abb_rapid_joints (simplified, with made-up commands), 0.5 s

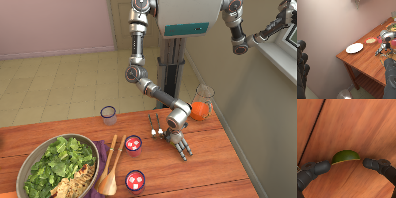R joints 41 14 -55 69 39 -85 6, 639 -163 3, 4 3 -100, 82 57 5, 50, tips 0 -34 130, 23 103 129, 0 33 132, -23 101 131. L joints -7 28 69 126 -69 89 -148, 335 435 500, 80 -60 -7, -57 -72 -41, 126, tips 0 76 145, 23 -74 147, 0 -74 147, -23 -74 147. Torso joints 920. Base. Camera 1084 -361 890, -67 9 -73, 14 99 -1
T_ROB_R: MoveAbsJ [41.2,13.5,-54.8,69.1,39.3,-84.8,6.3], v10, fine, tool0;
T_ROB_R: g_MoveTo 49.6;
T_ROB_R: Set_thumb [0.0,-34.4,130.0];
T_ROB_R: Set_index [23.0,103.1,128.6];
T_ROB_R: Set_middle [0.0,32.9,132.2];
T_ROB_R: Set_ring [-23.0,101.2,130.5];
T_ROB_L: MoveAbsJ [-6.7,27.7,68.6,125.8,-69.4,88.8,-147.6], v10, fine, tool0;
T_ROB_L: g_MoveTo 126.1;
T_ROB_L: Set_thumb [0.0,75.8,144.9];
T_ROB_L: Set_index [23.0,-74.1,146.5];
T_ROB_L: Set_middle [0.0,-74.1,146.5];
T_ROB_L: Set_ring [-23.0,-74.1,146.5];
Set_torso [920.1];
Set_base [0.0,0.0,0.0];

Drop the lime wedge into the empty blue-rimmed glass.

T_ROB_R: MoveAbsJ [41.5,14.0,-55.6,68.9,40.6,-83.9,1.3], v10, fine, tool0;
T_ROB_R: g_MoveTo 25.1;
T_ROB_R: Set_thumb [0.0,-27.1,128.1];
T_ROB_R: Set_index [23.0,97.1,133.6];
T_ROB_R: Set_middle [0.0,22.2,129.0];
T_ROB_R: Set_ring [-23.0,98.2,133.5];
T_ROB_L: MoveAbsJ [-6.6,27.7,68.5,125.8,-69.4,88.7,-147.6], v10, fine, tool0;
